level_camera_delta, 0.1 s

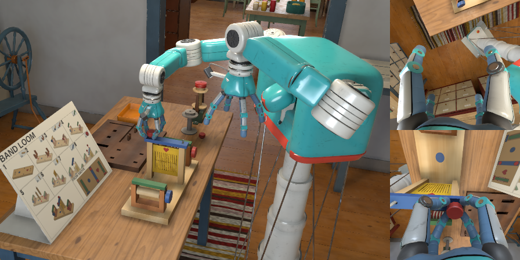R -109 715 1349, -1 100 0, -55 -1 83, 30, tips 0 -21 121, 21 0 122, 0 22 122, -22 0 122. L 130 482 1010, 0 100 0, -22 0 98, 126, tips 0 73 123, 73 0 123, 0 -73 123, -73 0 123. Base. Camera 915, 3 46 89, 100 -6 0

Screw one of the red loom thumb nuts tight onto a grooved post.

R499498500500447500501t500500500i500500500m500500500r500500500 L500500500 B500500500
